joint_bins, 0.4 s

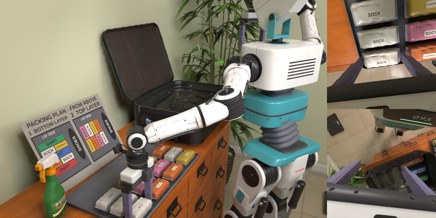R joints 142 28 -93 103 140 -100 79, 294 -86 452, 0 0 -100, 0 100 0, 128. L joints 98 137 -112 70 -90 73 -34, -58 737 32, 0 0 -100, 52 -85 0, 112. Torso joints 393. Base. Camera -805 1087 687, 81 -48 -35, -51 -86 0

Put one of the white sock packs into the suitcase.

128 129 128 128 128 128 128 255 114 131 144 137 134 137 132 202 128 128 128 128
